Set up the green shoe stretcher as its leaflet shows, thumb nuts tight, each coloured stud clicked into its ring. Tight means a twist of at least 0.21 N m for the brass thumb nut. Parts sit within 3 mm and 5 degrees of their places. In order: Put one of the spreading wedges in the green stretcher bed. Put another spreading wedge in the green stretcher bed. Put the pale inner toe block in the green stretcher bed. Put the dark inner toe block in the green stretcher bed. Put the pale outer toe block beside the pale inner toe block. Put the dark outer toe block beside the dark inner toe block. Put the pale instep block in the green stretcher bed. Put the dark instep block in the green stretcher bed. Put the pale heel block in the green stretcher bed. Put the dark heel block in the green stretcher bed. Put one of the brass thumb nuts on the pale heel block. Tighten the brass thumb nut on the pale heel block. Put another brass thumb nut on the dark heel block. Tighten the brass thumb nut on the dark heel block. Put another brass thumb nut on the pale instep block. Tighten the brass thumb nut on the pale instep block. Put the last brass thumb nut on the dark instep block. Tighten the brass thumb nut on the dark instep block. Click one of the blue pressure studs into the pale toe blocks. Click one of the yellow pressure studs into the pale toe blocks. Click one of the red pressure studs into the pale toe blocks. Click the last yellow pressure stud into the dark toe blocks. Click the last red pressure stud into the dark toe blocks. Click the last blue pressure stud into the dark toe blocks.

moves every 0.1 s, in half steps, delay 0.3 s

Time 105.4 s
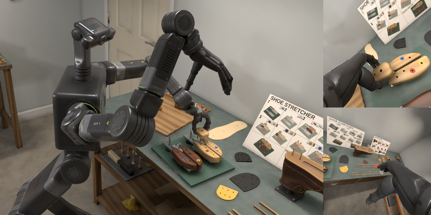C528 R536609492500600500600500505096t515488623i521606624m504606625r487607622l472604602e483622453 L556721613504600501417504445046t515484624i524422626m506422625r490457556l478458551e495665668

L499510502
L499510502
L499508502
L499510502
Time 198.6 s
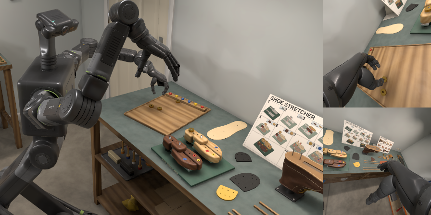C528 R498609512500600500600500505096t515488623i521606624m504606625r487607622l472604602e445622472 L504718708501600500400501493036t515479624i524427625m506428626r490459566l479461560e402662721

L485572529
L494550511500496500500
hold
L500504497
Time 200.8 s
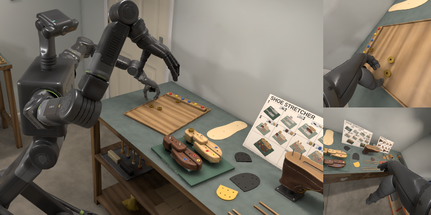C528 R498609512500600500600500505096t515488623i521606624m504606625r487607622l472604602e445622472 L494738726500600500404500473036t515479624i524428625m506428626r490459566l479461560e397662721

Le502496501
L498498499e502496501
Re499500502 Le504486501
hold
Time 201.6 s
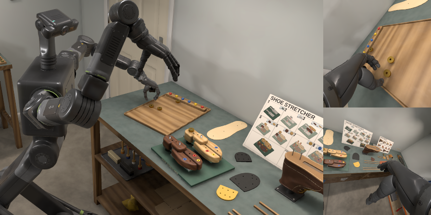C528 R498609512500600500600500505096t515488623i521606624m504606625r487607622l472604602e445622472 L494738726500600500404500473036t515479624i524428625m506428626r490459566l479461560e398660721

L503510487
L505524478
L505536478
L503540487
L501538493
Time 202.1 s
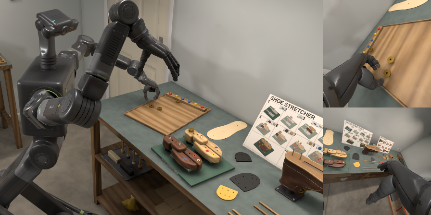C528 R498609512500600500600500505096t515488623i521606624m504606625r487607622l472604602e445622472 L494739726500600500404500473036t515479624i524428625m506428626r490459566l479461560e399660721

L500530497
hold
L500504500
hold
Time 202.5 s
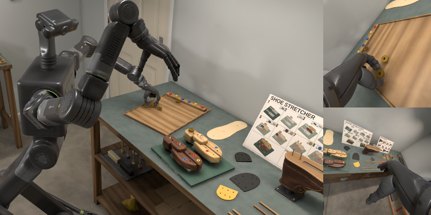C528 R498609512500600500600500505096t515488623i521606624m504606625r487607622l472604602e445622472 L495747723500600500404500473036t515479624i524428625m506428626r490459566l479461560e403661721

hold
Lm501500500
Lt500495500i500504500m501505500
hold
Lt500495500i500504500m500505500
Lt500495500i500504500m500506500
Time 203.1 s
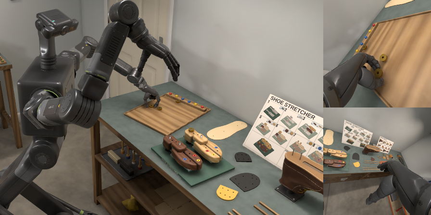C528 R498609512500600500600500505096t515488623i521606624m504606625r487607622l472604602e445622472 L495749723500600500404500473036t515479625i524428625m506428625r490459566l479461560e404661721

Lt500495500i500504500m500506500
Lt500497500i500504501m500501500
Lt500500499i500504500
Li500505500
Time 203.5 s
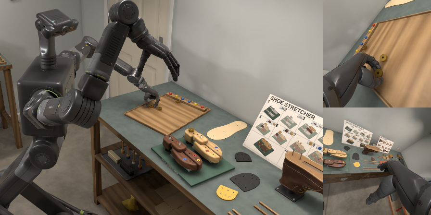C528 R498609512500600500600500505096t515488623i521606624m504606625r487607622l472604602e445622472 L495749723500600500404500473025t515474625i524433625m507434626r490459566l479461560e404661721

Lt500493498i500503499m499505498
Lt501484496i499504498m499508497r500500497l500499498
Lt502477494i499508497m499510496l501500497
Lt502477493i498509497m500511496r500500497l501500497
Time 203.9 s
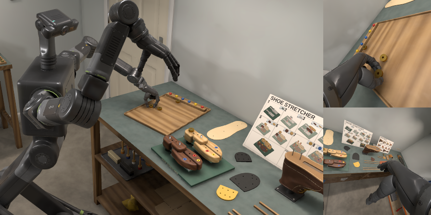C528 R498609512500600500600500505096t515488623i521606624m504606625r487607622l472604602e445622472 L495749723500600500404500473024t515475624i524437626m507435626r490459566l479461560e404661721

L498482499t502478494r500500497l501500497
L500454497r500500497
L503418490500498500500t501479494r500500497l500500498
L506390474500494500500i499510497r500500497l500500498
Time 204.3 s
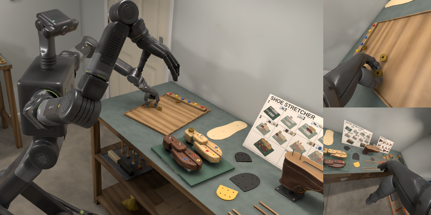C528 R498609512500600500600500505096t515488623i521606624m504606625r487607622l472604602e445622472 L495749723500600500404500473021t515472624i524437625m506436625r490459563l479461557e404661721

L510382449500486500500
L516390420500478500500r500499497l500499498
Re500502500 L523414392500472500500e545480495
L529442372500466500500
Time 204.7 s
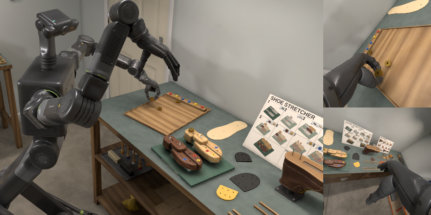C528 R498609513500600500600500505096t515488623i521606624m504606625r487607622l472604602e445622472 L496732720500600500405500470021t515472624i524437625m507435626r490460560l479461554e399660721

L532468364502462501500i498509497m499512495r499499498l500499499
L532488359502460501500
L532496356500460500500e644474446
L530498355500460500500e643476431
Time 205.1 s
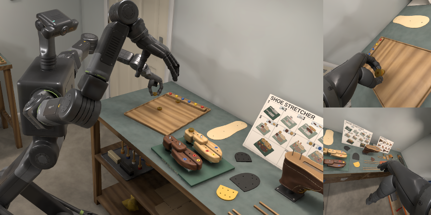C528 R498609512500600500600500505096t515488623i521606624m504606625r487607622l472604602e445622472 L500717698500600500413500451021t515472624i524437625m507435626r490459557l479460552e405656721

L530498355500460500500e647482410
L529498356500460500500e637490394
L529500359500460500500e624498384
L530494357498462499500e611504372
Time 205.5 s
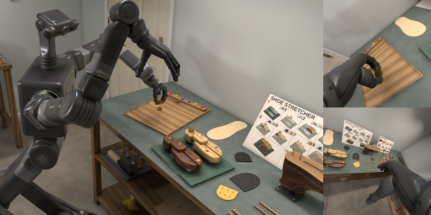C528 R498609512500600500600500505096t515488623i521606624m504606625r487607622l472604602e445622472 L507716670500600500429500430020t515472624i524437625m506435625r490458556l478459551e432651711

L528504358500462500500e599514361
L529494356498462499500e583502349
L527500362498462499500e565492347
L525506371500464500500e547486343
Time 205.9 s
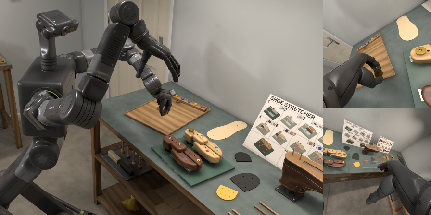C528 R499610512500600500600500505096t515488623i521606624m504606625r487607622l472604602e445622472 L514717638500600500454500411020t515472624i524437625m506435625r490458556l478459551e462651681

L520518398500472500500e529502372
L513536436498482499500e516522413
L504540473498492499500
L501524493
